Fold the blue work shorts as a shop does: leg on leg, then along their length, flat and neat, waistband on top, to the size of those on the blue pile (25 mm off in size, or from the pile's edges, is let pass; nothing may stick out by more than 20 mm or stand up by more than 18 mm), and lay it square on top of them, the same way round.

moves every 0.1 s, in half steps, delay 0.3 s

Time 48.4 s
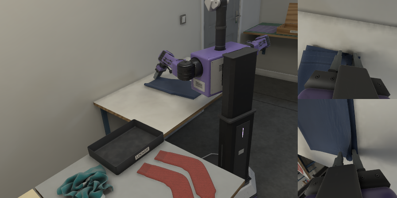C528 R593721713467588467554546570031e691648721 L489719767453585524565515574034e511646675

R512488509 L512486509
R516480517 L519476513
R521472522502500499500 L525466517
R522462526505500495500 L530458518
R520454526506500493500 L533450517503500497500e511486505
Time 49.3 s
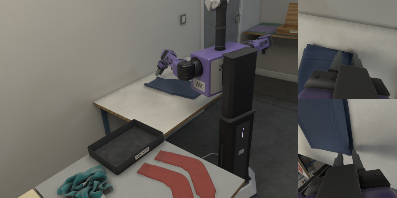C528 R597715718468590469555544571031e695646718 L494713770453585524565515574034e515645676

hold
hold
R500498500
hold
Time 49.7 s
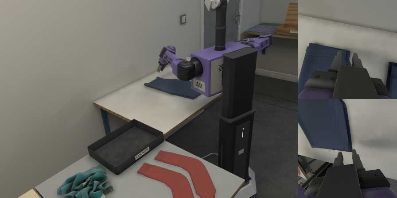C528 R598707720473592474557538573031e695644718 L498705771455585526566512574034e513639675

R500496498 L499498498
R500486500e502494499 L500486498e498486500
R500470500e502478499 L500470500e498470500
R500454500e500458498 L500452500e500454500
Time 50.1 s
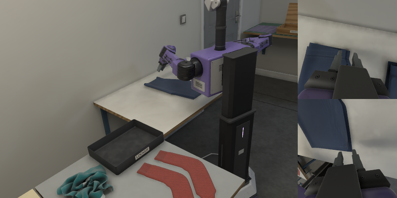C528 R598707721473593474557537573031e695644718 L498705771455586526566512574034e513639675

R500444498e500444498 L500444500e500444500
R500448498e500444500 L500448498e500448500
R500462500e500460500 L500462498e500462502
Le500480502
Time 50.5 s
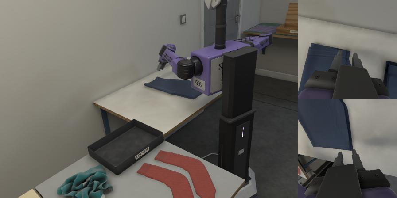C528 R599704721473593474557537573031e695642718 L498702771455585526566512574034e513635675

hold
hold
hold
hold
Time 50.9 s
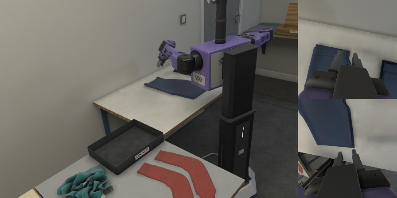C528 R599696720473593474557537573031e695634718 L498695771455585526566512574034e513628675

B495500500
B483500500
L500498498 B467500500
B453500500
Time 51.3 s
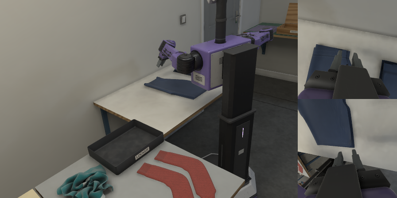C528 R599696721473593474557537573031e695634718 L498694771455586526566512574034e513628675

B444500500
B442500500
B445500500
R497502503 B455500500
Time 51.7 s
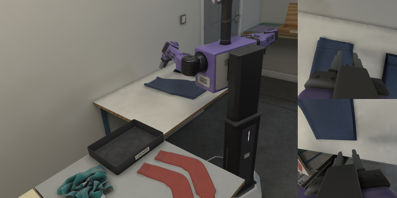C528 R606696708474593473557537573031e700634708 L505695759456586526566512574034e519628665

B468500500
B485500500
B497500496
B502500488
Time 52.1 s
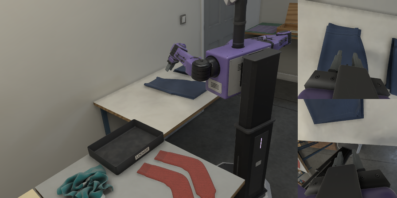C528 R617696689473593474557537573031e711634688 L516694740455585527566511574034e530628646

B501500477
L504498499 B500500467
L507494496 B500500458
R505498497 L506496500 B500500449
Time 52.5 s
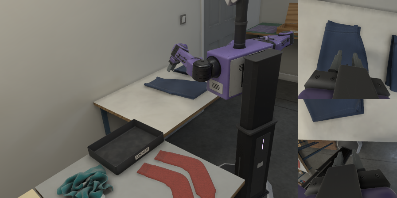C528 R618696688473593474558537573031e714634684 L518694740456586527567511573034e532628644

R502500500500502500500 B500500441
B500500434
B500500429
L505498497 B500500424
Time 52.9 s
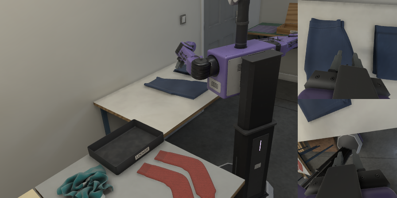C528 R632696687470593478567537564031e724634673 L540694751460585533576511564034e539628653

B500500419
B500500416
R500500500 B500500415
B500500414
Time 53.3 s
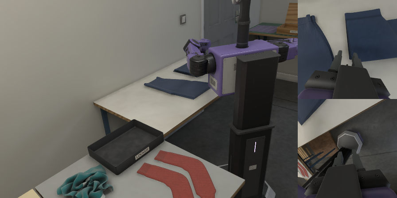C528 R652696681466593485579537548031e739634649 L575694764467586540588512547034e554629667

L500498500 B500500415
B500500416
B500500420
B500500424
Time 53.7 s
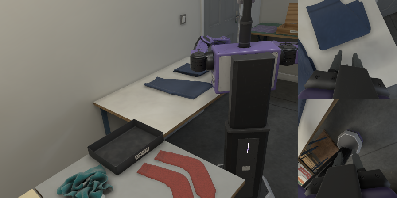C528 R673696670463593494589537528031e750634617 L619694768478586547596512524034e574629680

B500500430
B500500436
B500500443
L498500501 B500500451
